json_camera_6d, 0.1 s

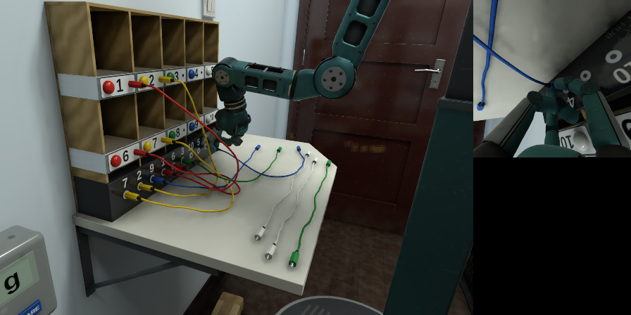R -59 -31 959, -42 64 64, -85 -53 -1, 19, tips 0 30 106, 11 6 150, -10 6 150. Base. Camera 353, 4 -94 -35
{"arm": {"position": [-0.059, -0.031, 0.959], "rotation": [-0.335, 0.548, -0.766, -0.846, -0.533, -0.012], "gripper": 0.019, "thumb": [0.000, 0.030, 0.106], "index": [0.011, 0.006, 0.150], "middle": [-0.010, 0.006, 0.150]}, "base": [0.000, 0.000, 0.000]}

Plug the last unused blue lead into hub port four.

{"arm": {"position": [-0.066, -0.032, 0.962], "rotation": [-0.335, 0.550, -0.765, -0.845, -0.534, -0.013], "gripper": 0.019, "thumb": [0.000, 0.030, 0.106], "index": [-0.010, -0.005, 0.136], "middle": [0.011, -0.006, 0.136]}, "base": [0.000, 0.000, 0.000]}
